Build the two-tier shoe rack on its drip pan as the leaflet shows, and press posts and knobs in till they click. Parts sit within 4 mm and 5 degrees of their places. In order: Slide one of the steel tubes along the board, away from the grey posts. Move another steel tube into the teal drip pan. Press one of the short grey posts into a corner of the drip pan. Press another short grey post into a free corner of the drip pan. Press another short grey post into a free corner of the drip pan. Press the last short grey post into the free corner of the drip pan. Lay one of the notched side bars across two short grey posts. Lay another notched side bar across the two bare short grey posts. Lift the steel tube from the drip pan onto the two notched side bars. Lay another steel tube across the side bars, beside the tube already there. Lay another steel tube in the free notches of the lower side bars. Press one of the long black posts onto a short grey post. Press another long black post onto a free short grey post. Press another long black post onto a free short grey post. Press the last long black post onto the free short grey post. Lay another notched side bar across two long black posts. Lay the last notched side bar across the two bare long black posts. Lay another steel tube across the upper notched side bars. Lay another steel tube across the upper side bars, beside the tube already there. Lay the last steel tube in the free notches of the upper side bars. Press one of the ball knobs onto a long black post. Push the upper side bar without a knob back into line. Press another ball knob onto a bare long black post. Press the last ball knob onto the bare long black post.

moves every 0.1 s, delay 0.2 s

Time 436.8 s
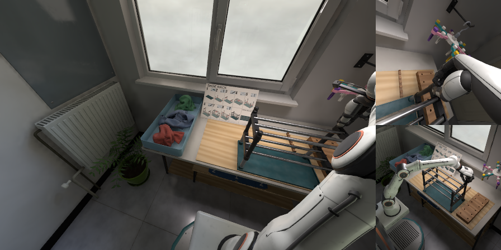C543 R690603366509600498586493551013t521549676i534582678m508585679r486562579l469560572e582547277

R499499498t500492500i500509500m500508499r500498505l501498505
Rt500485500i500516500m501512499
R498497499t500482500i500517500m501515500r500497509l501497508
R498494499t500483500i500516500m501515500r500500506l500499505
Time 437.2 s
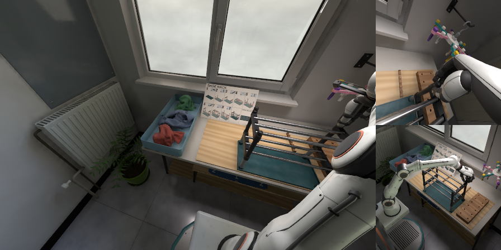C543 R690603366509600498586494551026t521544676i533590678m508592678r486560582l469558575e582547277

R498486499t500486500i500512500m500513500r499501505l500500504
R498477499r500500503l501500502
R499467499m500503500l501500502
R499461499r500499502l501500502
